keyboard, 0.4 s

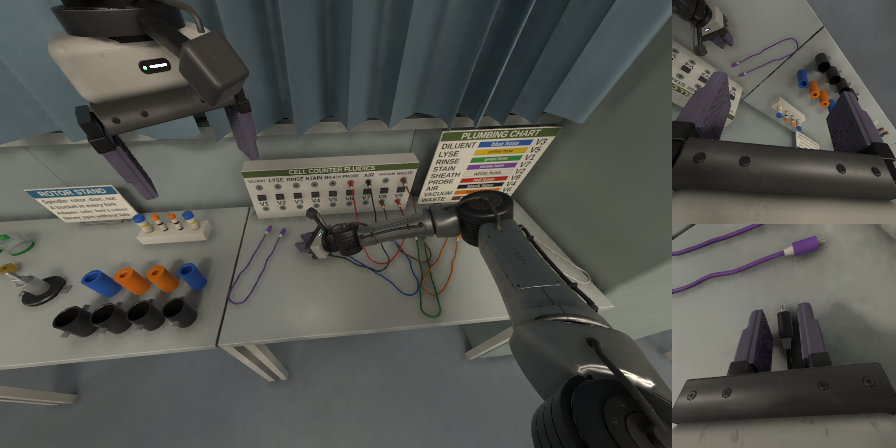R -105 579 444, -81 50 31, 36 0 93, 27. L -143 128 207, 0 100 0, -76 0 -65, 94. Base. Camera 605, 0 74 67, 100 0 0

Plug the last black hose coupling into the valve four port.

R> a1 f4 x27
